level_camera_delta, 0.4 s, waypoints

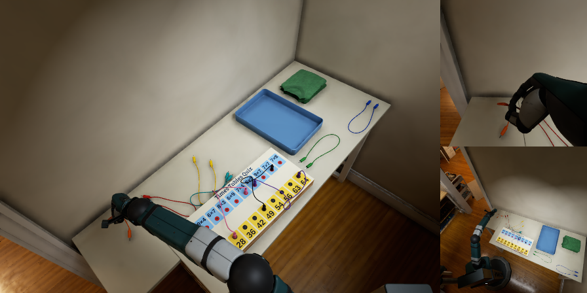R -432 886 400, -50 85 -18, -36 -1 93, 0, tips 18 39 107, 19 50 109, 6 45 63. Base. Camera 1098, -6 79 61, 100 8 0

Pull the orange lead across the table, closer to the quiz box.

R523613391500486500500t502519487i504482486m500499501 B500500500
